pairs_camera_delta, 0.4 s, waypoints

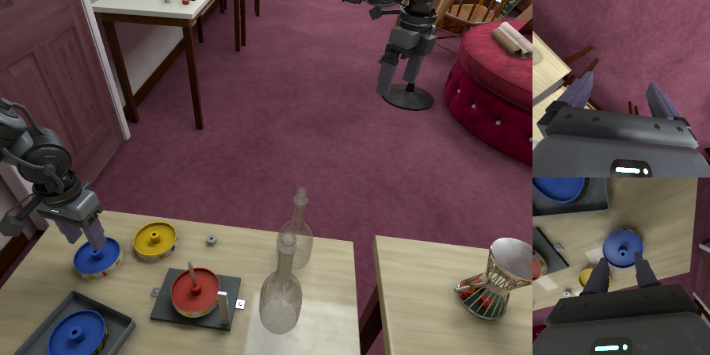R -351 118 654, -3 73 68, -96 -22 19, 45. L 298 -217 765, -3 73 68, 77 -42 48, 94. Base. Camera 627, 3 -73 -68

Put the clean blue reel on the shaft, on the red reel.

R: position x=-3 y=+32 z=+38 rotation rx=+0.1 ry=+0.0 rz=+0.0 | L: position x=+0 y=+0 z=-1 | base forward=+0 left=+0 turn_left=+0.0
